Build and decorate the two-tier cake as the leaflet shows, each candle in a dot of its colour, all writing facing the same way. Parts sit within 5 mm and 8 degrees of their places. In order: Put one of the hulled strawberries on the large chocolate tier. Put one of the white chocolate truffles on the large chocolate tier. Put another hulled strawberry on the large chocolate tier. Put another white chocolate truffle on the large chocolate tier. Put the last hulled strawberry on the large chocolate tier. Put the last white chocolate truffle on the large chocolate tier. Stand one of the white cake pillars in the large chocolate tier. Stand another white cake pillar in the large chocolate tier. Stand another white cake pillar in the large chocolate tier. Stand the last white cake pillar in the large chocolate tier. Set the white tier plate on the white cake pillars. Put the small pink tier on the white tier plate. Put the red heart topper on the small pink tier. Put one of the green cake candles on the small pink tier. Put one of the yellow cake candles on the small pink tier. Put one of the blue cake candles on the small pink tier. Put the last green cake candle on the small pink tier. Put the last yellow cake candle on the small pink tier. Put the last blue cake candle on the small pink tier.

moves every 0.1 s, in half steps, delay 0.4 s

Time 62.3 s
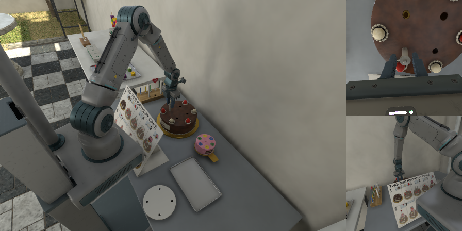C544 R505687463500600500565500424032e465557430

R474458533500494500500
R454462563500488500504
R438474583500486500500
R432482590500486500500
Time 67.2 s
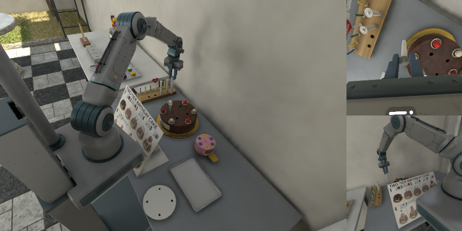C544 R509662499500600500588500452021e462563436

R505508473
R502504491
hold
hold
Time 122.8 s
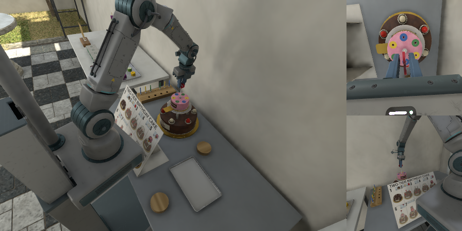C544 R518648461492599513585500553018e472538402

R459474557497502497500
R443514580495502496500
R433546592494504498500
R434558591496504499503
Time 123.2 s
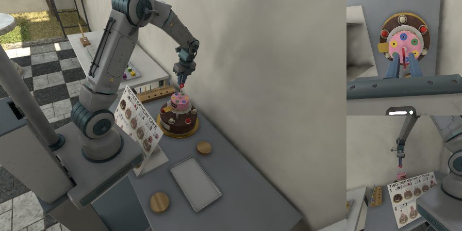C544 R518643461492599513585500553018e470536400

R438564586497504497500
R439566585497504497500
R439570585497502497500
R440572583497502497500e471564578
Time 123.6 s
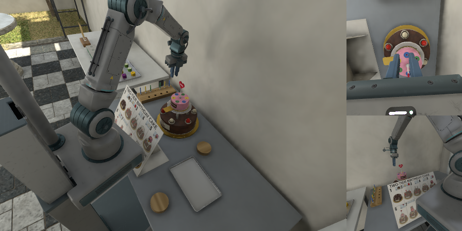C544 R506642477494599510586500551018e466539409

R443572580497504497500
R442574582497504497500
R443576580497504497500
R444576579497504497500
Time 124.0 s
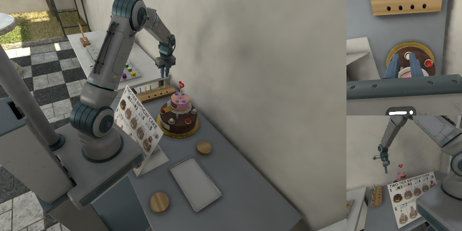C544 R492657496496600507587500549021e463550425

R445576574497502497500
R448574571497502497500
R461562556497502497500
R476544535
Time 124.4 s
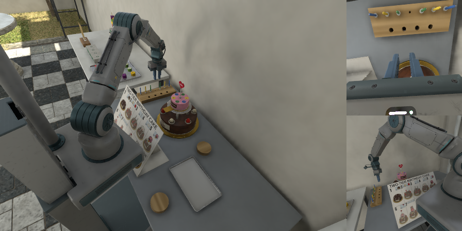C544 R480673514498600503588500547021e456567441

R490522515
hold
R500500500
hold
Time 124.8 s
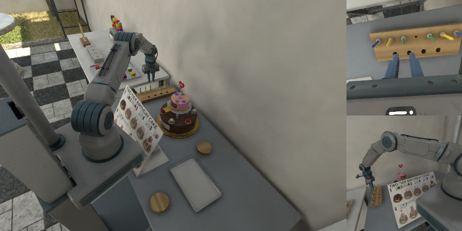C544 R469689529500600500589500545021e450589452

R502502501
R502514501
R500534503500502500500
R500546503
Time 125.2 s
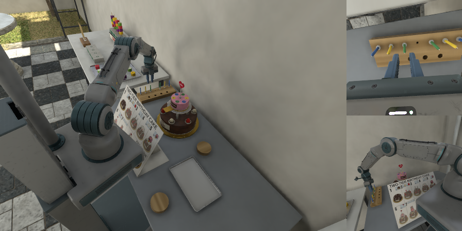C544 R467692531500600500589500545021e449594454

R502550501
R500540500
R500528500500500500497
R500512500
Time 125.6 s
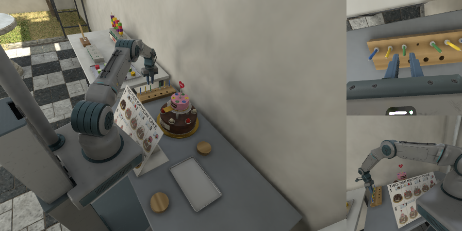C544 R468697531500600500590500544021e449597454

R501506498500500500497
R500500500
R500498500500500500497
hold
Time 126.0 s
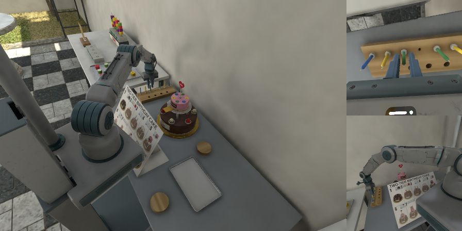C544 R468704531500600500590500544018e450604455

R500500500500500500497
hold
R498500499500500500497
hold
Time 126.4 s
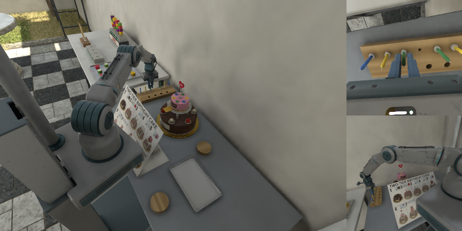C544 R468705531500600500590500544012e450604455

R500498500
R502482501
R503460497
R515438482500498500506
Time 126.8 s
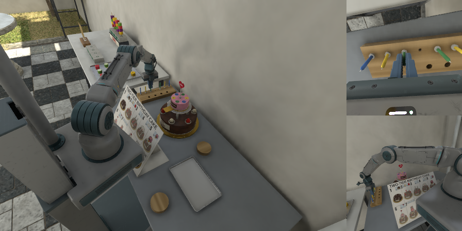C544 R468705531500600500590500544006e450604455

R531424463
R551416443500498500500
R563416428500498500500
R570418420499496502500
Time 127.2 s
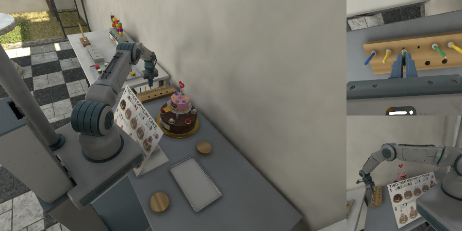C544 R468699531500600500590500544006e450601455

R571420419499496502500e528410445
R574424419500496500500
R575426417498496499500
R577428415497496500500
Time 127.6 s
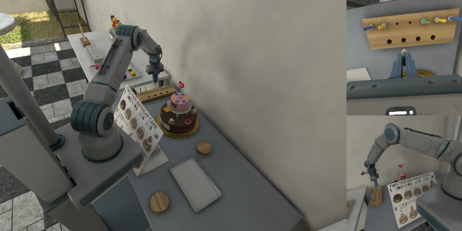C544 R480681518500600501589500546006e455579447

R577432415499496502500
R578436414500496500500
R578440411498496499500
R579454410498496499500
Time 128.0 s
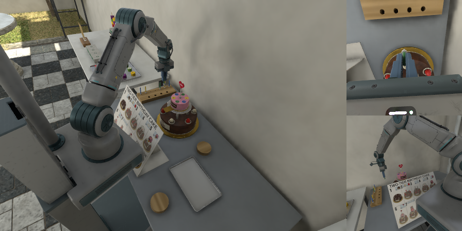C544 R496665500500600501587500549006e461560434

R579470412500496500500
R560498435
R532526465
R510528488498498499500
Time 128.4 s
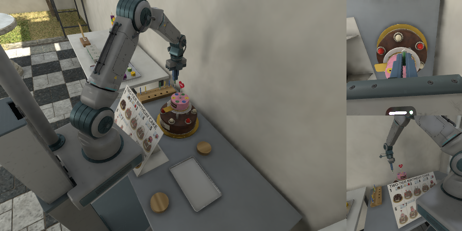C544 R512651481500600501586500552006e467548420

hold
hold
hold
hold
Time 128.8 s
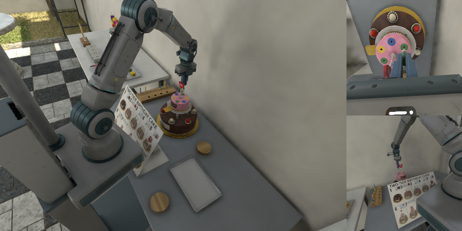C544 R523652469500600501585500553006e473545412

R500504500
R500508500
R499512502499502502500
R499512502
R500510500500500500500
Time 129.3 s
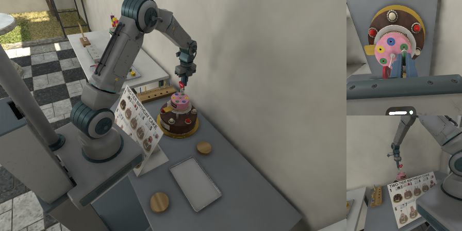C544 R523653469500600500585500553006e473546413

R501510498
R500512500
R500512500
R500510500
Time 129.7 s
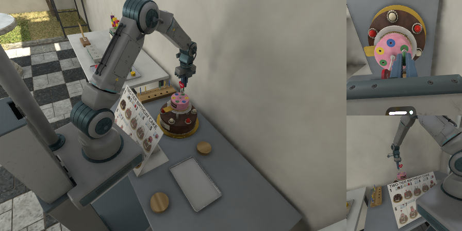C544 R523655469500600500585500553006e474547414

R500510500
R500512500
hold
hold
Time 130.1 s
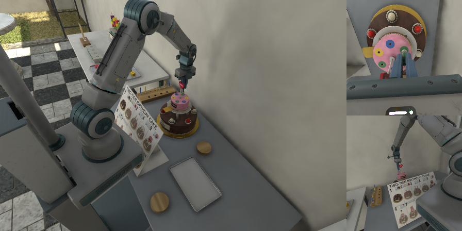C544 R523657469500600500585500553006e475548415

hold
R501500498500500500510
R500500500500500500509
R500500500
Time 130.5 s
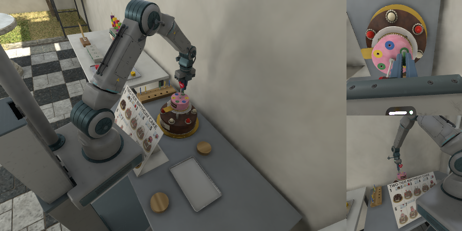C544 R523660469500600500585500553006e475549415

hold
hold
hold
R500490500
R500472500
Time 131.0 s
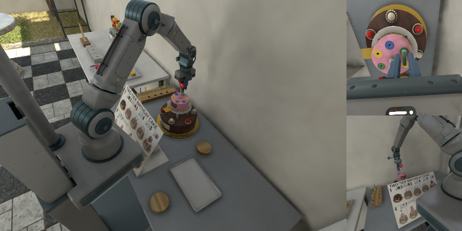C544 R523660469500600500585500553015e475549415

R498454509
R495440525e479488500
R485450552
R468482588500502500500
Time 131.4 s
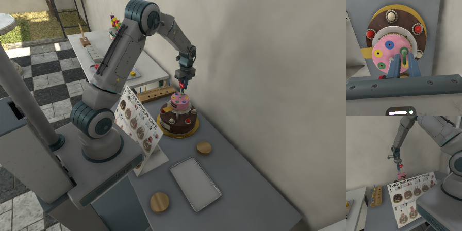C544 R523658469500600500585500553015e475548415

R455516606500504500500
R447538607500504500500
R437548596500504500505
R431554588500504500500
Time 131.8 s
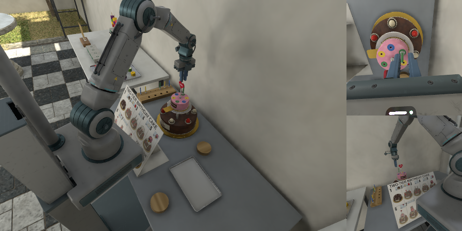C544 R521647477500600500585500553015e472546415

R425558583501504498500
R420560576
R415562567502504501500
R411564559502504501500
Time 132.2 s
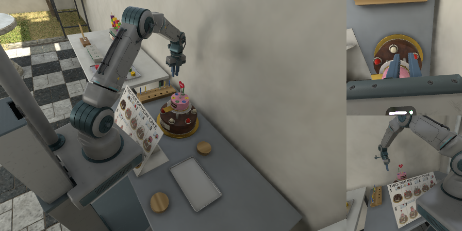C544 R508656499500600500587501550020e469557429

R409566552
R404566545501504498500
R404566537
R404562527500504500500
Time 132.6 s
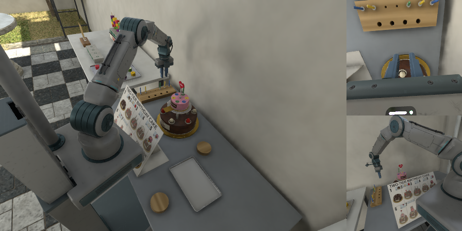C544 R491669515500600500588501547020e462570441

R419556518
R443542509e464526514
R468526504e476514506
R486510501
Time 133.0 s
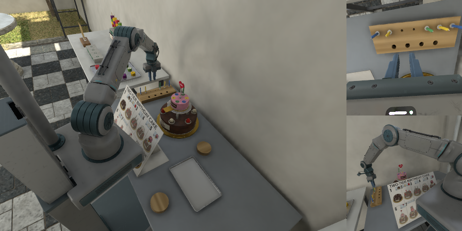C544 R470684524500600500589500545020e452581449

R498502499
hold
hold
hold
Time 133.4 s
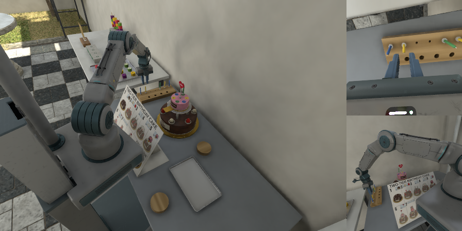C544 R459692527500600500590500545020e444587452

R502518501
R500538503
R499550502
R500548500
R501536498
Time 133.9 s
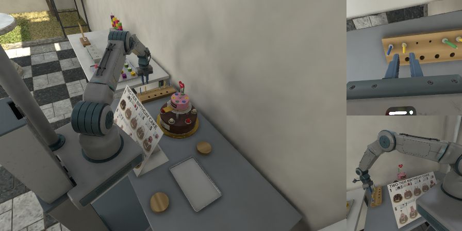C544 R459692526500600500590500544020e444587452

R502522501502500501497
R500512500
R500504500500500500497
hold
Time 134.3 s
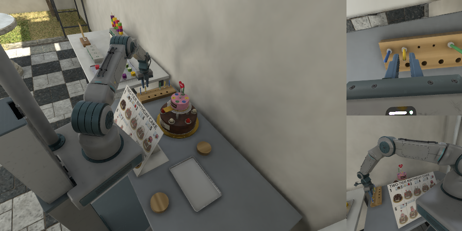C544 R459701527500600500590500545020e444594454

R500498500500500500497
hold
R501500498500500500497
hold
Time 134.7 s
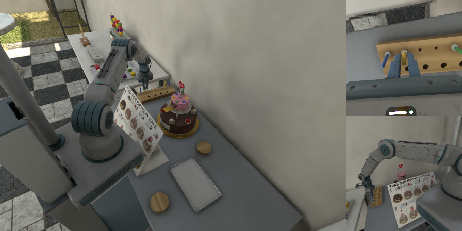C544 R459705527500600500590500544014e445596455

R500500500500500500497
hold
R500496500
R500478500500500500506
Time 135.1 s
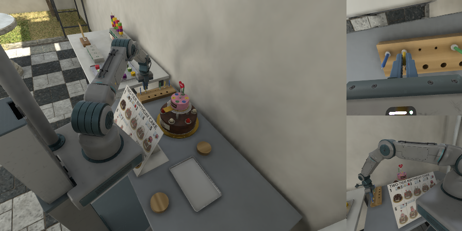C544 R459704527500600500590500544006e445596455

R501456496
R513434482
R528418464
R542408444500498500500
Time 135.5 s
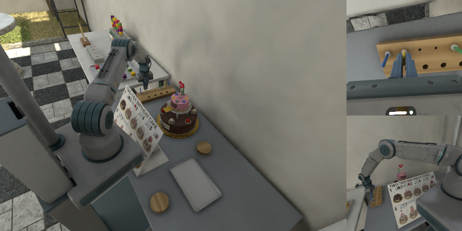C544 R459704527500600500590500544005e445596455

R551408430500496500500
R557412423
R561418418497496500500
R565424414497496500500e523418436
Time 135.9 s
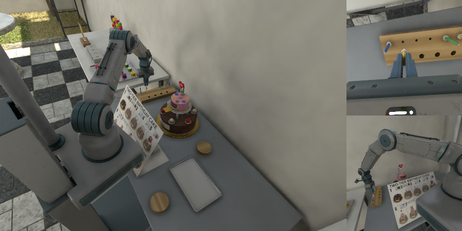C544 R462691523500600500590500545006e446583451

R568430411497496500500e520426433
R570436407500496500500
R573442404500496500500
R573450402497496500500
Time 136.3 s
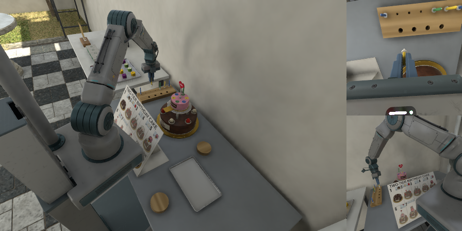C544 R474672507500600501588500547006e452561438

R573460402497496500500
R574474403500496500500
R571484406500496500500
R555498429
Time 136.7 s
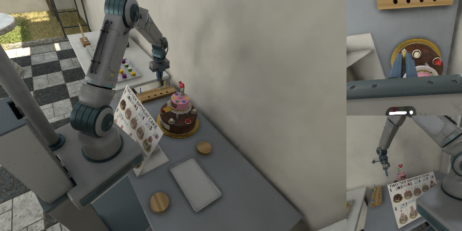C544 R489658487500600501587500550006e457546422

R535510456498498499500
R514510480
hold
hold
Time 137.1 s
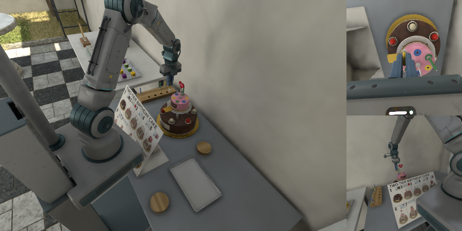C544 R502652468500600501586500552006e463538409

hold
R502500501
R502504501
R500510500
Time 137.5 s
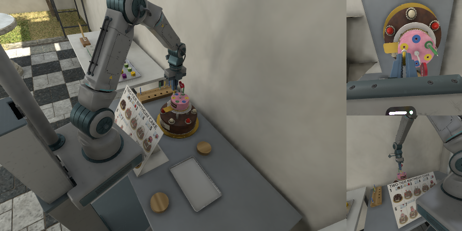C544 R509653459500600500585500553006e465538407

R500512500
R500512500
R500510500
R500510500
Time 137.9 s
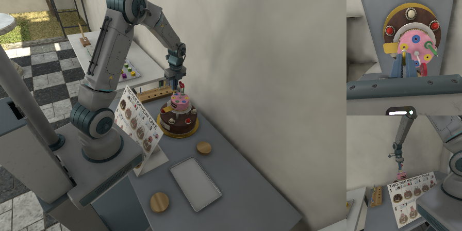C544 R509653460500600500585500553006e465538407

R500510500
R500512500
R500512500
R500512500
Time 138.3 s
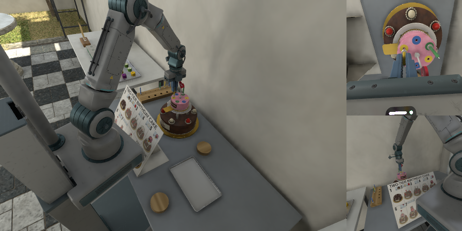C544 R509656460500600500585500553006e466539408

R500510500
R500506500
hold
hold
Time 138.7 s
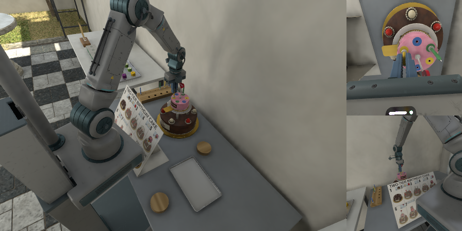C544 R509658460500600500585500553006e467540409

R500500500500500500510
R500500500500500500509
hold
hold
